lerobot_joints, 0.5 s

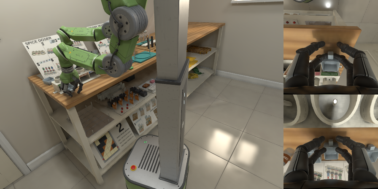R joints -14 20 34 42 141 110 88, 612 -77 907, 10 -4 -99, 33 94 0, 27, tips 18 -22 147, 18 21 147, -18 21 147, -18 -21 147. L joints -5 -32 47 86 37 -105 -72, 438 150 882, 24 -9 -97, 35 94 0, 29, tips 18 22 147, 18 -23 147, -18 -13 145, -18 14 145. Torso joints 809. Base. Camera -269 740 1333, 36 -77 -53, -93 -36 -9
{"right_j1.pos": -14.4, "right_j2.pos": 20.0, "right_j3.pos": 33.7, "right_j4.pos": 41.6, "right_j5.pos": 141.1, "right_j6.pos": 109.8, "right_j7.pos": 88.1, "right_grip.pos": 21, "right_thumb_x.pos": 18.4, "right_thumb_y.pos": -21.6, "right_thumb_z.pos": 146.7, "right_index_x.pos": 18.4, "right_index_y.pos": 21.0, "right_index_z.pos": 146.6, "right_middle_x.pos": -18.4, "right_middle_y.pos": 21.0, "right_middle_z.pos": 146.6, "right_ring_x.pos": -18.4, "right_ring_y.pos": -20.8, "right_ring_z.pos": 146.6, "left_j1.pos": -4.8, "left_j2.pos": -32.1, "left_j3.pos": 47.2, "left_j4.pos": 86.4, "left_j5.pos": 37.3, "left_j6.pos": -105.2, "left_j7.pos": -72.1, "left_grip.pos": 23, "left_thumb_x.pos": 17.8, "left_thumb_y.pos": 22.3, "left_thumb_z.pos": 147.1, "left_index_x.pos": 18.4, "left_index_y.pos": -22.6, "left_index_z.pos": 147.0, "left_middle_x.pos": -18.4, "left_middle_y.pos": -13.1, "left_middle_z.pos": 145.0, "left_ring_x.pos": -18.4, "left_ring_y.pos": 13.7, "left_ring_z.pos": 144.7, "t1.pos": 809.4, "forward.pos": 0.0, "left.pos": 0.0, "turn_left.pos": 0.0}

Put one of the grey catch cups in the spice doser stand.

{"right_j1.pos": -14.4, "right_j2.pos": 23.0, "right_j3.pos": 28.2, "right_j4.pos": 39.7, "right_j5.pos": 144.0, "right_j6.pos": 103.8, "right_j7.pos": 91.7, "right_grip.pos": 21, "right_thumb_x.pos": 18.4, "right_thumb_y.pos": -21.6, "right_thumb_z.pos": 146.8, "right_index_x.pos": 18.4, "right_index_y.pos": 21.5, "right_index_z.pos": 147.1, "right_middle_x.pos": -18.4, "right_middle_y.pos": 21.5, "right_middle_z.pos": 147.1, "right_ring_x.pos": -18.4, "right_ring_y.pos": -21.6, "right_ring_z.pos": 147.1, "left_j1.pos": -6.6, "left_j2.pos": -28.4, "left_j3.pos": 48.0, "left_j4.pos": 81.9, "left_j5.pos": 37.5, "left_j6.pos": -108.5, "left_j7.pos": -68.2, "left_grip.pos": 23, "left_thumb_x.pos": 18.5, "left_thumb_y.pos": 22.0, "left_thumb_z.pos": 147.2, "left_index_x.pos": 18.4, "left_index_y.pos": -22.1, "left_index_z.pos": 147.0, "left_middle_x.pos": -18.4, "left_middle_y.pos": 2.6, "left_middle_z.pos": 138.1, "left_ring_x.pos": -18.4, "left_ring_y.pos": -2.0, "left_ring_z.pos": 137.8, "t1.pos": 809.4, "forward.pos": 0.1, "left.pos": 0.1, "turn_left.pos": 0.0}
